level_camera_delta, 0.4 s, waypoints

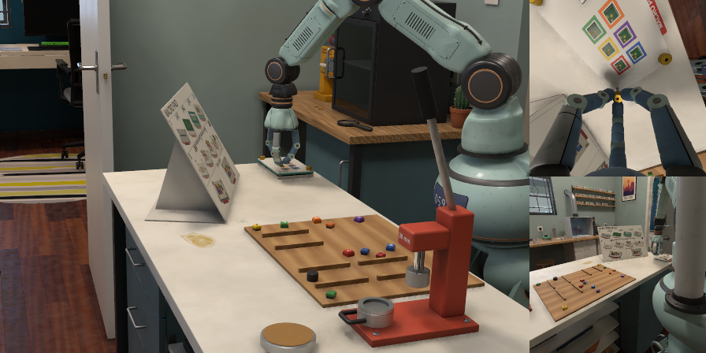R 57 533 2143, 1 100 -1, 67 -1 -74, 10, tips 0 -13 147, 12 6 146, -11 7 146. Base. Camera 590, 1 26 96, 100 -2 0

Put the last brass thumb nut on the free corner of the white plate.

R499504499501500500490t500508496i490494495m509493495
